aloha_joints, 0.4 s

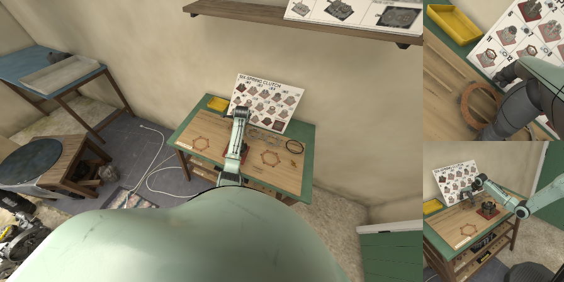R joints -12 27 87 -5 -77 4, 718 134 59, 4 -3 -100, 99 11 3, 115, tips 20 -13 147, 31 125 149, 8 126 150, -14 49 79. Torso joints 611. Base. Camera 58 20 767, 53 25 -81, 43 -90 0
[-0.211, 0.476, 1.514, -0.091, -1.339, 0.076, 1.00, 0.020, -0.013, 0.147, 0.031, 0.125, 0.149, 0.008, 0.126, 0.150, -0.014, 0.049, 0.079, 0.611, 0.000, 0.000, 0.000]

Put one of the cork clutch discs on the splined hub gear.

[-0.245, 0.515, 1.441, -0.190, -1.339, 0.197, 1.00, 0.020, -0.013, 0.147, 0.031, 0.125, 0.149, 0.008, 0.126, 0.150, -0.014, 0.049, 0.080, 0.611, 0.000, 0.000, 0.000]
